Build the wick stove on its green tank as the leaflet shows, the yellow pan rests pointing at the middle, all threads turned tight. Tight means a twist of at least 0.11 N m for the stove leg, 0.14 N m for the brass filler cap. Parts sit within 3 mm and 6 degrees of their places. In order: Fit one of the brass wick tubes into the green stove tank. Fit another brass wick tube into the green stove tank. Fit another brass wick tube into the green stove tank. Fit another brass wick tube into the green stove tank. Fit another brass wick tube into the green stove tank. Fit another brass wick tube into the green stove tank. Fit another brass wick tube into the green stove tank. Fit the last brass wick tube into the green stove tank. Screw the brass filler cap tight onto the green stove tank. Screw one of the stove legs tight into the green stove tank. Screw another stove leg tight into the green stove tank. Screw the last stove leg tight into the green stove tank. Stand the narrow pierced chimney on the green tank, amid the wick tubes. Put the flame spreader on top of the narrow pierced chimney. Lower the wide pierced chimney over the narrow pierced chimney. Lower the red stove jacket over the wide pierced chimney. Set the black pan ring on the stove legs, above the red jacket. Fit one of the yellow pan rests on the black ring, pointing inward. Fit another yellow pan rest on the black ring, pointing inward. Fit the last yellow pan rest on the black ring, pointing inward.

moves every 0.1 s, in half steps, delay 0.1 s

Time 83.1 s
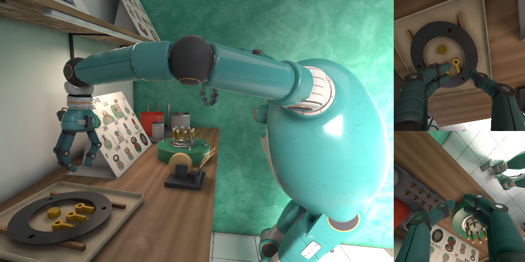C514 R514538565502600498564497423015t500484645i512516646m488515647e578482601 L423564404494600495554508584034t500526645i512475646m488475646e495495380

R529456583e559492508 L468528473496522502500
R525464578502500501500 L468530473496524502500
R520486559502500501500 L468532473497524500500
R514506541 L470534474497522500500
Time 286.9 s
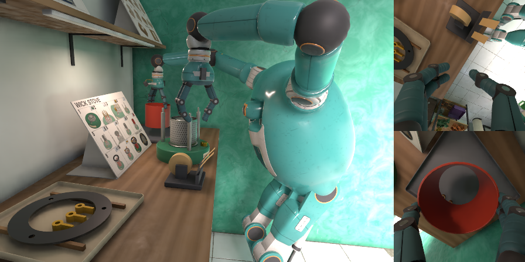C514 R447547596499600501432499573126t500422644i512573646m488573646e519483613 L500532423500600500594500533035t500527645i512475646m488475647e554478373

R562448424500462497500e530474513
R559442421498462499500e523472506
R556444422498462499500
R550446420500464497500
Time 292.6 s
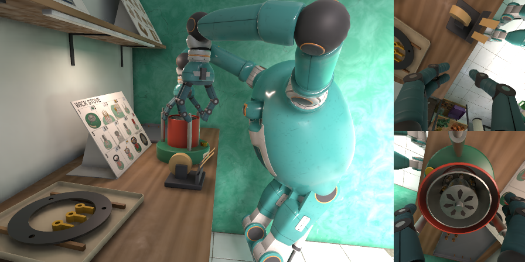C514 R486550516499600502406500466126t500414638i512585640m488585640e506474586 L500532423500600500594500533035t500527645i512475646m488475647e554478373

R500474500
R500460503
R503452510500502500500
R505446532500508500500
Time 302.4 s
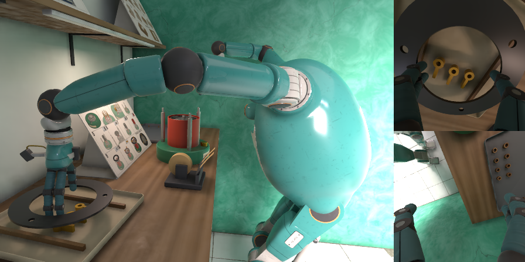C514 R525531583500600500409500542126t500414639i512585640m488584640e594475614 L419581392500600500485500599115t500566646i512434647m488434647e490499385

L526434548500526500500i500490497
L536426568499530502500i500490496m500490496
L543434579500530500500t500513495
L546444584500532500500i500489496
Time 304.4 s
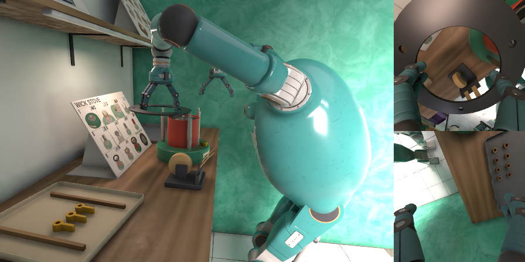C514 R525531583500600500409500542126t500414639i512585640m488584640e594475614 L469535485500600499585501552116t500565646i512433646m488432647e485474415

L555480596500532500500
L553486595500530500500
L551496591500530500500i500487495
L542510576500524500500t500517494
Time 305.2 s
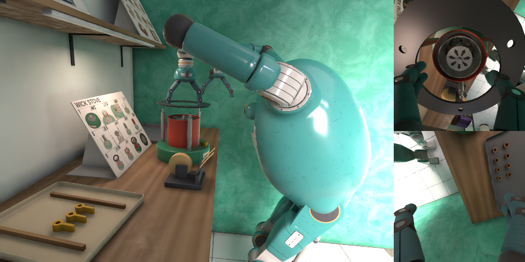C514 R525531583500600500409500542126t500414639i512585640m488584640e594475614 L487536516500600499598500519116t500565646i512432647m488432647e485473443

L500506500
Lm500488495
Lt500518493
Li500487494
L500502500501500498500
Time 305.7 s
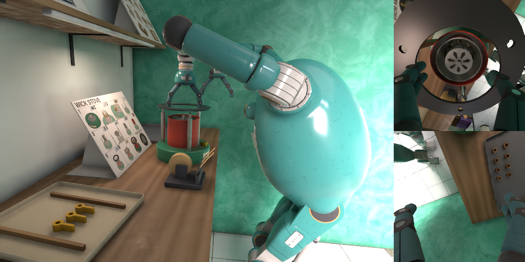C514 R525531583500600500409500542126t500414639i512585640m488584640e594475614 L487538517500600499598500519116t500565646i512432647m488432646e485474443

L499508504504498498500
L499512504m500487496
L500512500
L501516498i500486495
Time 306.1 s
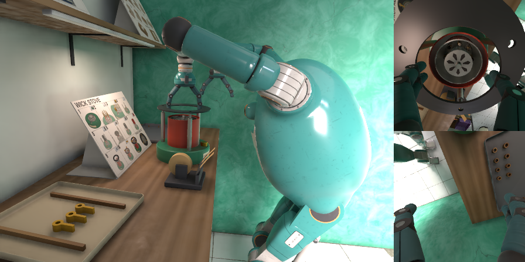C514 R525531583500600500409500542126t500414639i512585640m488584640e594475614 L487541517501600501598499520116t500565646i512432646m488432647e484476443

L500518500m500487495
L500518500i500486495
L500516500t500518494
L500508500
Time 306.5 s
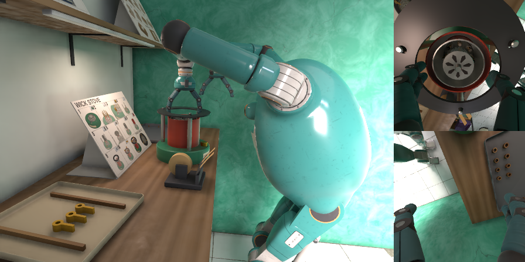C514 R525531583500600500409500542126t500414639i512585640m488584640e594475614 L487545517501600501598499520116t500565646i512432647m488432647e483478443

L500502500
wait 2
Lt500502499i500501499m500500499
Lt500499499i500504499m500503499
Lt500498500i500505500m500504500
Lt500497500i500506500m500505500
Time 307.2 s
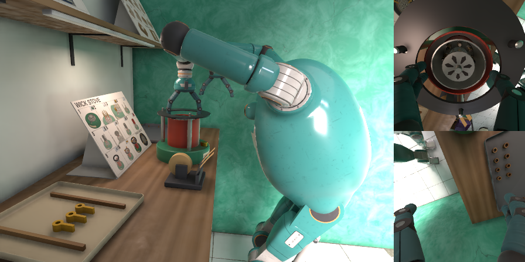C514 R525531583500600500409500542126t500414639i512585640m488584640e594475614 L487546517501600501598499520113t500565645i512435646m488434647e483478443

Lt500497500m500505500
Lt500499500m500504500
Lt500492501i500508501m500507501
Lt500499500i500501500m500501500
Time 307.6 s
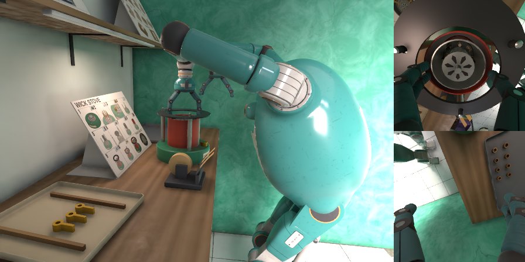C514 R525531583500600500409500542126t500414639i512585640m488584640e594475614 L487546517501600501598499520105t500562646i512440646m488439647e483478443

L500492500t500495501i500505501m500505501
L500478500t500503499i500497500m500498499
L498460496
L494446488
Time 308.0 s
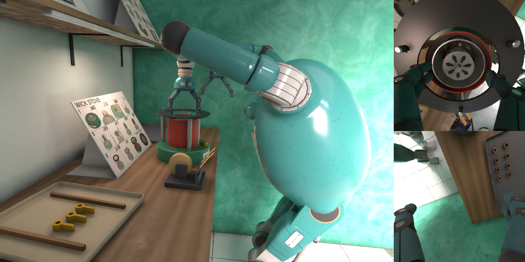C514 R525531583500600500409500542126t500414639i512585640m488584640e594475614 L487543517501600501598499520098t500558646i512443647m488443647e483477443

L487452472500490500500t500492500i500509500m500508500
L478474450498476499500t500487500i500511500m500513500e503482454
L472490438498466499500t500488500i500511500m500513500e503488441
L468500434500462500500t500493500i500511500m500512500e502494433
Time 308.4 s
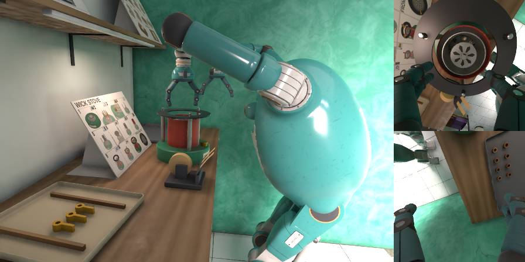C514 R525530583500600500409500542126t500414639i512585640m488584640e594475614 L483534509501600501595499532085t500551646i512449647m488449646e485472432

L469508435500462500500t500496500i500511500m500512500e501502437
L469506435498462499500t500497500i500512500m500512500e505498441
L469508435498462499500t500494500i500512500m500512500e506502444
L469512435500462500500t500492500i500512500m500512500e507506442
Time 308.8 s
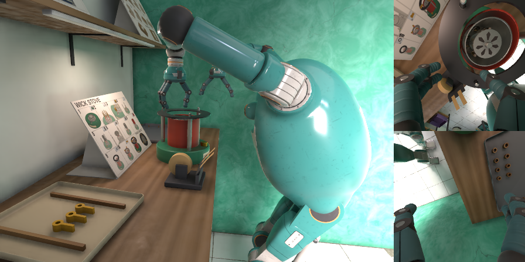C514 R525531583500600500409500542126t500414639i512585640m488584640e594476614 L476535494501600501581499558067t500546646i512462647m488463646e485472419

L469514435500462500500t500491500i500512500m500512500
L469514435498462499500t500488500i500512500m500512500
L468514437498462499500t500488500i500506500m500505500
L468516437500462500500t500488500i500506500m500505500
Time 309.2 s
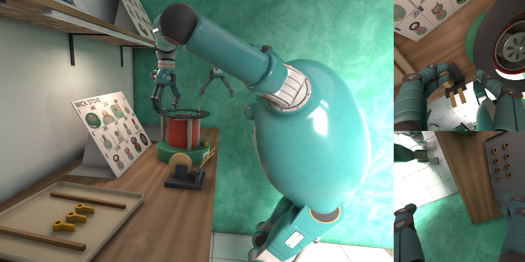C514 R525531583500600500409500542126t500414639i512585640m488584640e594476614 L470538482501600501564499577045t500537646i512474647m488475647e487474409

L468516437499462502500t500491500i500501500m500501500
L471518437499462502500t500495498i500507498m500507498
L470518438500462500500t500497500i500502500m500501500e518506458
L468518437498462499500t500494499i500505499m500504499e517506462
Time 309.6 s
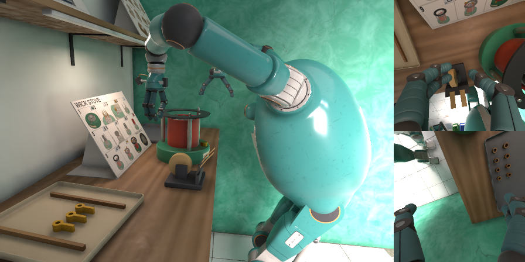C514 R525531583500600500409500542126t500414639i512585640m488584640e594476614 L463542466501600501535499594026t500524645i512480646m488481646e491477396

L468520437498462499500t500487496i500509497m500508498e515510464
L470522438500462500500t500499500i500501500m500501500e515514464
L468524440500462500500i500496501m500497501e515512468
L468522440500462500500
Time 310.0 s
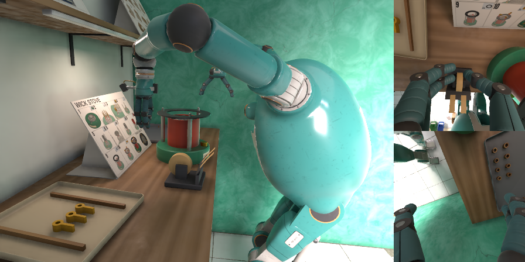C514 R525531583500600500409500542126t500414639i512585640m488584640e594475614 L456547452501600501506499600015t500517643i512485645m488485645e494480388

L468522440499462502500m500496501
L468526440497462500500
L467524441500462500500
L468526440500462500500
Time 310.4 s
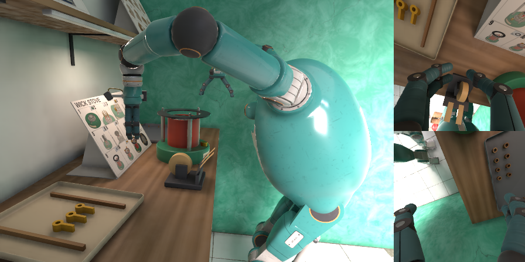C514 R525531583500600500409500542126t500414639i512585640m488584640e594475614 L449552438501600500477500597024t500521645i512480646m488480646e497482382

L468526440500462500500
L467526441499462502500
L469526443499462502500
L467528441500462500500
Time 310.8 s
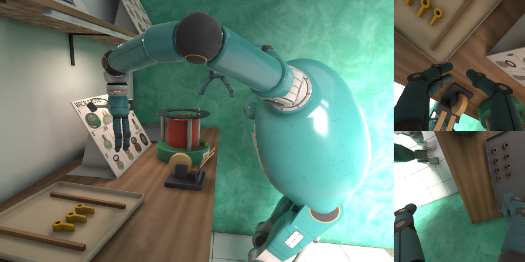C514 R525531583500600500409500542126t500414639i512585640m488584640e594475614 L442558425501600500449500586024t500521645i512480646m488480646e499485379

L467528441500462500500e500508497
L469528443500462500500e500502500
L469528443499462502500e498508499
L469528443499462502500
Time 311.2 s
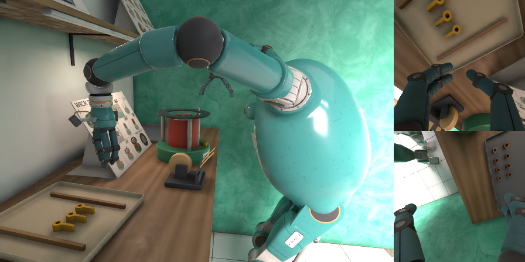C514 R525531583500600500409500542126t500414639i512585640m488584640e594476614 L436563414501600500429501570024t500521645i512480646m488480646e499486379

L469532443500462500500
L467532444500462500500
L469534445500462500500
L471538447499462502500
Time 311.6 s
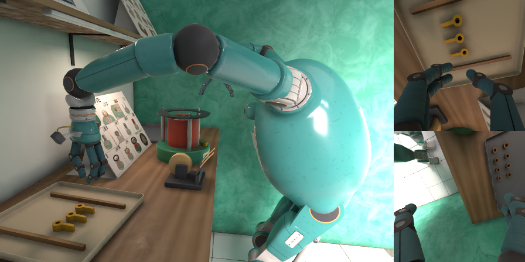C514 R525531583500600500409500542126t500414639i512585640m488584640e594475614 L428571399501600500410501543024t500521645i512480646m488480646e496491380

L473540453499468502500
L480540467500480500500
L487532477500490500500
hold
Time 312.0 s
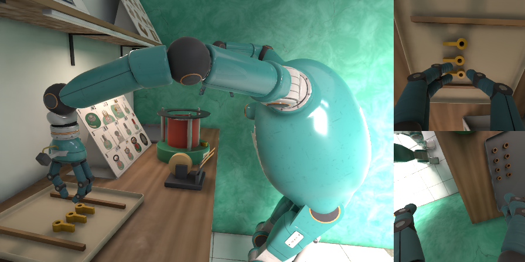C514 R525531583500600500409500542126t500414639i512585640m488584640e594475614 L423580390501600500403501524024t500521645i512480646m488480646e492497383

L498502499
hold
hold
L502520501
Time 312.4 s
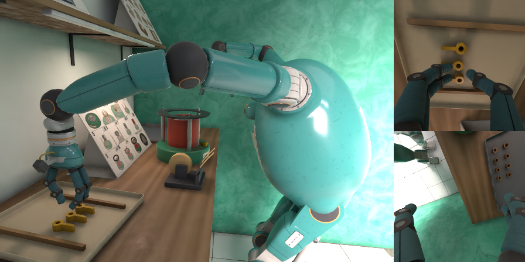C514 R525531583500600500409500542126t500414639i512585640m488584640e594475614 L423581389501600500403501523024t500521645i512480646m488480646e492497383

L502538501498498499500
L500544500
L499538502
L500522503
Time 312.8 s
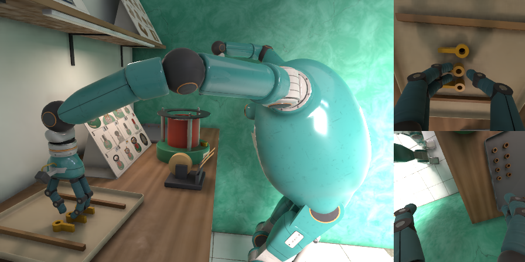C514 R525531583500600500409500542126t500414639i512585640m488584640e594475614 L423588389502600499403502522024t500521645i512480646m488480646e491500384

L500508500
hold
Lt500497500i500504500m500504500
Li500505500
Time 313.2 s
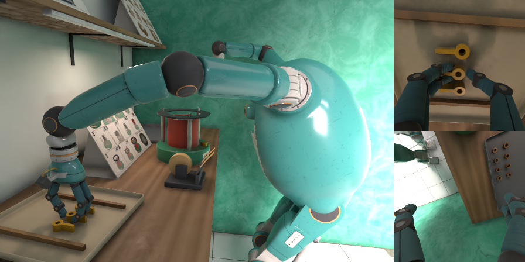C514 R525531583500600500409500542126t500414639i512585640m488584640e594475614 L423590389501600500403501522023t500521645i512480646m488481646e490502385

Lt500496500m500504500
Lt500501500i500501500m500501500
Lt500497499i500502499m500502499
Lt500493497i500505498m500505498
L500496500t500490496i500507497m500507497
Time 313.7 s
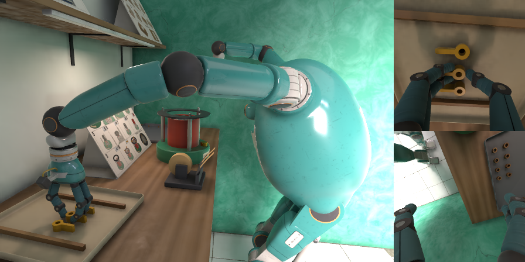C514 R525531583500600500409500542126t500414639i512585640m488584640e594475614 L423590389501600499403501522019t500519645i512484647m488483646e490502385

L500486500
L502474501t500492498i500507498m500507498
L503464510e507474498
L506456522
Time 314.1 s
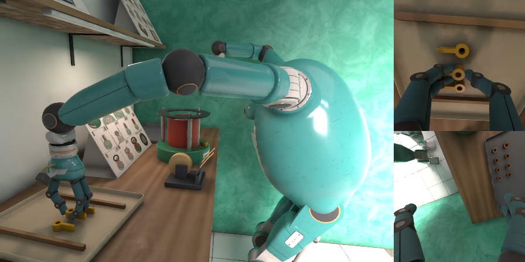C514 R525531583500600500409500542126t500414639i512585640m488584640e594475614 L423586390501600499403501522015t500517644i512485646m488485646e491498384

L512448547t500491497i500507498m500507498
L519446570
L522450586
L524454590
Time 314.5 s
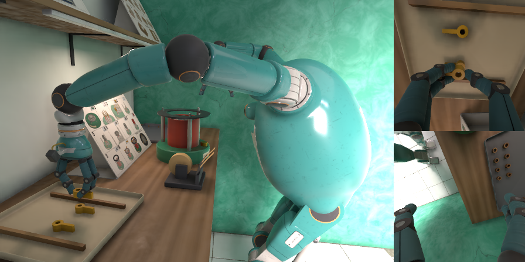C514 R525531583500600500409500542126t500414639i512585640m488584640e594475614 L426575402501600500403501522015t500517645i512485646m488485646e493491383

L526456594
L525458595
L525460595e492476529
L525460595e490472533
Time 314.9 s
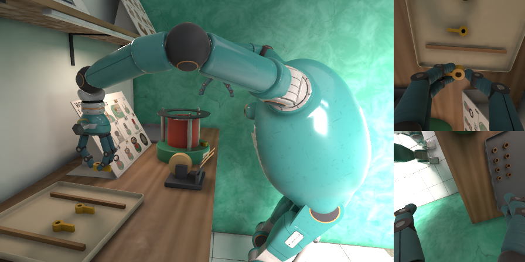C514 R525531583500600500409500542126t500414639i512585640m488584640e594475614 L431567420501600499403501522015t500517645i512485646m488485646e493488386

L527460595
L527462595
L527462595
L527462595
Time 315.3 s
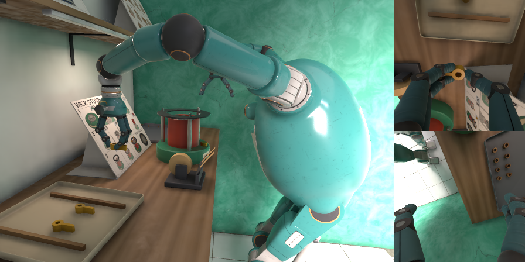C514 R525531583500600500409500542126t500414639i512585640m488584640e594476614 L437557444501600499403501522015t500517645i512485646m488485646e489481396

L529460596
L530460595e487474559
L530462595e490472561
L530462595
